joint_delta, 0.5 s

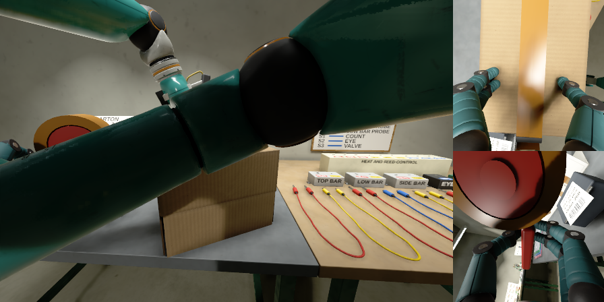R joints 88 3 -94 77 -14 -83 -84, 563 188 185, 98 21 0, 6 -25 -97, 16, tips 0 -18 145, 12 17 145, -12 15 146. L joints 102 18 -68 47 102 -75 49, 582 -107 217, 5 -41 -91, -100 -3 -5, 96, tips 0 57 145, 12 -56 147, -12 -56 147. Torso joints 477. Base. Head -21 14. Camera 194 -32 281, 91 -34 -24, -35 -94 0

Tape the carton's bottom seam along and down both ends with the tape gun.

R497503496494497502501485t500520491i500480491m500482491 L494499494504493506502499t500499500i500500500m500500500 B500500500
